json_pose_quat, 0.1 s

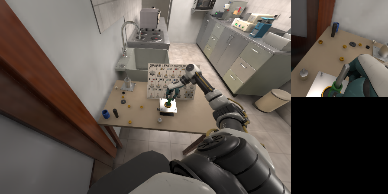R 396 -429 144, -27 26 -93, 61 79 5, 8, tips 16 31 124, 16 64 125, 7 45 64, -10 42 58, -21 42 52. Base. Head -29 46. Camera 84 -45 672, 58 -33 -75, -48 -88 2
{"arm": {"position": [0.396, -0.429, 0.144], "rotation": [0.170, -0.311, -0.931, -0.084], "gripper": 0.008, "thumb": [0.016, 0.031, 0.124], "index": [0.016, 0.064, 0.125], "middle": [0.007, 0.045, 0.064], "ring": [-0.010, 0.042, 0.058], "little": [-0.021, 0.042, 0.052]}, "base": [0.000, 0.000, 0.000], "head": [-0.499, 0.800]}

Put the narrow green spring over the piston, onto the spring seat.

{"arm": {"position": [0.396, -0.430, 0.137], "rotation": [0.169, -0.311, -0.932, -0.082], "gripper": 0.000, "thumb": [0.016, 0.038, 0.122], "index": [0.016, 0.057, 0.124], "ring": [-0.011, 0.042, 0.058], "little": [-0.021, 0.041, 0.052]}}
